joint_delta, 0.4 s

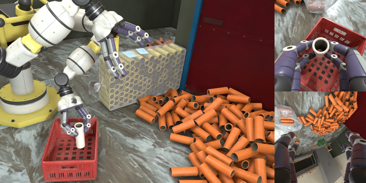R joints 106 9 -40 68 52 -92 -41, 1072 -59 773, 58 35 -74, -3 91 41, 202, tips 29 -117 235, 29 116 235, -29 116 235, -29 -116 235. L joints 114 0 -123 102 -139 60 18, 771 -139 213, 61 -21 -77, -34 -94 0, 35, tips 29 31 234, 29 -30 234, -29 -32 234, -29 30 234. Torso joints 98. Camera 1622 -927 1186, -44 75 -50, 84 54 8

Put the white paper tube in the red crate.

R499500500501500501500500t500500500i500500500m500500500r500500500 L434486471454437486521486t500494498i500509497m500509498r500488496
